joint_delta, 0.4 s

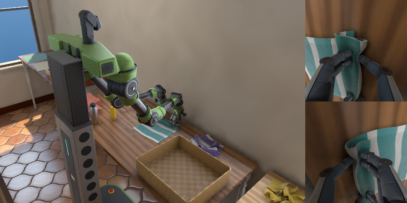R joints -15 30 65 -6 -72 -164, 635 -77 823, -28 0 -96, -96 0 28, 12, tips 0 -14 146, 12 15 147, -12 15 147. L joints -14 28 69 -6 -74 -165, 621 84 822, -29 0 -96, 96 0 -29, 12, tips 0 14 145, 12 -15 147, -12 -15 147. Torso joints 629. Base. Camera -564 -1196 1920, 57 66 -48, 76 -65 1

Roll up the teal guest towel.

R492443594478529511488t500507500i500490499m500490499 L491444589478534511488t500495500i500509500m500508499 B500500500
